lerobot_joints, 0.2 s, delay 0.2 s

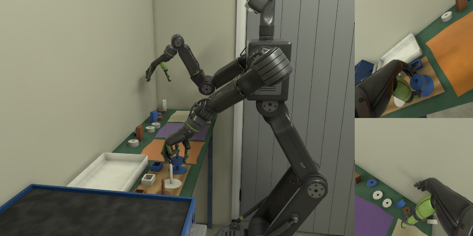R joints 53 10 -15 103 15 -115 18, 552 -173 258, 0 0 -100, 100 0 0, 96, tips 15 -12 123, 21 106 124, 4 106 125, -13 107 122, -28 104 102. L joints 20 98 -57 128 27 -36 75, 351 395 53, 1 0 -100, -100 -8 -1, 39, tips 15 -18 124, 24 -74 125, 6 -70 125, -10 -43 56, -22 -42 51. Torso joints 477. Base. Camera 135 1478 532, 18 -94 -28, -98 -18 -2
{"right_j1.pos": 52.8, "right_j2.pos": 10.1, "right_j3.pos": -14.7, "right_j4.pos": 102.8, "right_j5.pos": 14.9, "right_j6.pos": -115.2, "right_j7.pos": 18.2, "right_grip.pos": 100, "right_thumb_x.pos": 14.9, "right_thumb_y.pos": -12.0, "right_thumb_z.pos": 123.1, "right_index_x.pos": 21.1, "right_index_y.pos": 105.6, "right_index_z.pos": 124.2, "right_middle_x.pos": 3.9, "right_middle_y.pos": 106.3, "right_middle_z.pos": 125.3, "right_ring_x.pos": -12.5, "right_ring_y.pos": 106.7, "right_ring_z.pos": 121.6, "right_little_x.pos": -28.2, "right_little_y.pos": 104.3, "right_little_z.pos": 102.2, "left_j1.pos": 19.6, "left_j2.pos": 97.9, "left_j3.pos": -56.5, "left_j4.pos": 127.9, "left_j5.pos": 27.2, "left_j6.pos": -35.9, "left_j7.pos": 74.6, "left_grip.pos": 40, "left_thumb_x.pos": 14.9, "left_thumb_y.pos": -18.5, "left_thumb_z.pos": 124.3, "left_index_x.pos": 23.7, "left_index_y.pos": -73.9, "left_index_z.pos": 125.3, "left_middle_x.pos": 6.3, "left_middle_y.pos": -70.3, "left_middle_z.pos": 125.1, "left_ring_x.pos": -9.9, "left_ring_y.pos": -43.3, "left_ring_z.pos": 55.8, "left_little_x.pos": -21.7, "left_little_y.pos": -41.5, "left_little_z.pos": 51.2, "t1.pos": 477.4, "forward.pos": 0.0, "left.pos": 0.0, "turn_left.pos": 0.0}

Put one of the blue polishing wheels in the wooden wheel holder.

{"right_j1.pos": 52.8, "right_j2.pos": 10.1, "right_j3.pos": -14.7, "right_j4.pos": 102.8, "right_j5.pos": 14.9, "right_j6.pos": -115.1, "right_j7.pos": 18.2, "right_grip.pos": 100, "right_thumb_x.pos": 14.9, "right_thumb_y.pos": -12.0, "right_thumb_z.pos": 123.1, "right_index_x.pos": 21.1, "right_index_y.pos": 105.6, "right_index_z.pos": 124.3, "right_middle_x.pos": 3.9, "right_middle_y.pos": 106.3, "right_middle_z.pos": 125.3, "right_ring_x.pos": -12.6, "right_ring_y.pos": 106.7, "right_ring_z.pos": 121.6, "right_little_x.pos": -28.2, "right_little_y.pos": 104.3, "right_little_z.pos": 102.2, "left_j1.pos": 19.1, "left_j2.pos": 96.4, "left_j3.pos": -57.5, "left_j4.pos": 126.7, "left_j5.pos": 24.8, "left_j6.pos": -35.7, "left_j7.pos": 75.8, "left_grip.pos": 24, "left_thumb_x.pos": 16.4, "left_thumb_y.pos": -36.0, "left_thumb_z.pos": 120.8, "left_index_x.pos": 22.1, "left_index_y.pos": -62.7, "left_index_z.pos": 123.2, "left_middle_x.pos": 6.4, "left_middle_y.pos": -65.0, "left_middle_z.pos": 123.7, "left_ring_x.pos": -10.2, "left_ring_y.pos": -42.8, "left_ring_z.pos": 55.9, "left_little_x.pos": -21.0, "left_little_y.pos": -40.7, "left_little_z.pos": 52.0, "t1.pos": 477.4, "forward.pos": 0.0, "left.pos": -0.1, "turn_left.pos": 0.0}
